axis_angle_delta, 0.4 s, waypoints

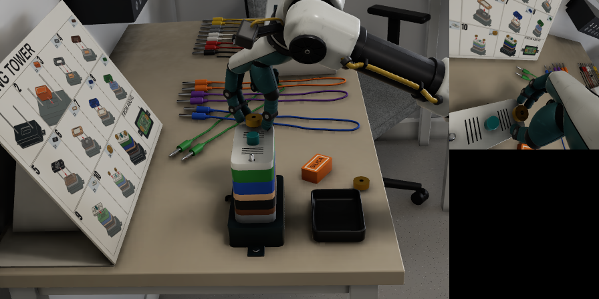R 564 -339 1001, 0 1 -100, 65 -76 -1, 33, tips 15 23 124, 24 70 125, 6 71 125, -10 40 65, -21 39 59. Base. Camera 599 524 1441, 1 -87 -50, -100 3 -8

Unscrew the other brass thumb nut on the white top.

position: 0.2 0.0 0.0; rotation: -0.01 0.01 -1.00 51.9; gripper: 2.2; thumb: 0.0 0.5 0.0; index: 0.0 -0.5 0.0; middle: 0.0 -0.5 0.0; ring: 0.0 0.0 0.2; little: 0.0 0.0 0.0
base: 0.0 0.0 0.0
